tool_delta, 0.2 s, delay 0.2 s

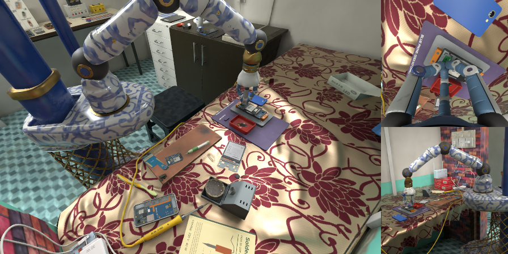R 212 479 628, 1 100 0, 68 -1 -73, 3, tips 0 -8 147, 9 5 147, -9 5 147. Base. Camera 541, -5 71 70, 100 6 0

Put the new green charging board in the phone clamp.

R500500509500500501497t500508496i489494494m511494494 B500500500
